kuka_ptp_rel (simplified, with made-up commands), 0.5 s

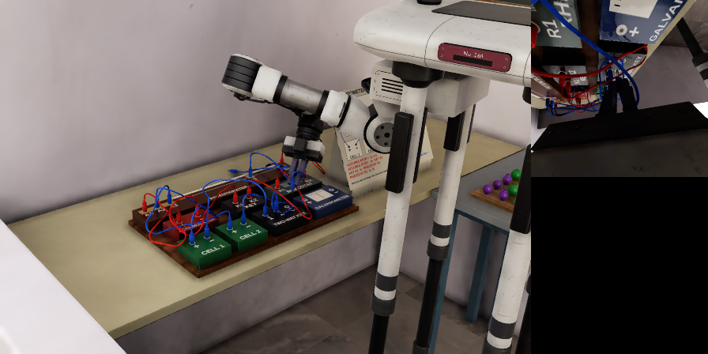R joints -33 108 111 134 77 101 -18, 508 -18 918, -15 64 -76, -98 -22 1, 10. Torso joints 671. Base. Camera -393 1315 1676, 54 -72 -42, -79 -61 3

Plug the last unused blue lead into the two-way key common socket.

PTP_REL {A1 -1.67, A2 -0.74, A3 3.66, A4 0.01, A5 4.09, A6 -1.65, A7 1.80}
GRIP(0.0)
SET_torso({t1 1.1})
